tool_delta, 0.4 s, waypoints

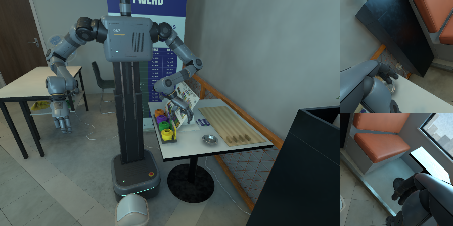R -480 494 710, -2 100 0, 45 1 -89, 34, tips 17 22 123, 26 72 125, 6 72 124, -13 40 67. L 87 507 866, 0 100 0, -98 0 21, 83, tips 17 3 123, 28 -96 124, 6 -97 124, -13 -40 66. Base. Camera 1484, 2 48 88, 100 -5 0

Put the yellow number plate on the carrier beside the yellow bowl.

done
